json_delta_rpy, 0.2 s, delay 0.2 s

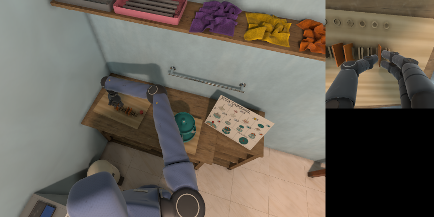R 894 168 70, 4 6 -100, 50 87 7, 7, tips 0 -15 177, 15 14 178, -15 14 178. Base. Camera 108 -148 1371, 48 -5 -88, -11 -99 0

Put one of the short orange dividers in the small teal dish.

{"arm": {"position": {"x": -0.1, "y": 0.1, "z": -0.9}}}
